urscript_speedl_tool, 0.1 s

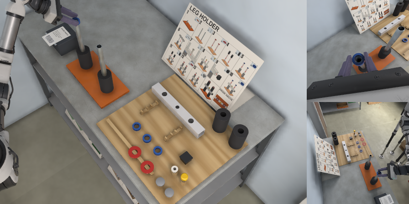R -313 956 1032, 72 67 17, 22 0 -97, 35. Camera 2039, 0 83 55, 100 0 0

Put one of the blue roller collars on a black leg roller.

speedl(in_tool([-0.100, -0.001, 0.089, 0.00, 0.00, 0.00]), a=5)
rq_move(196)
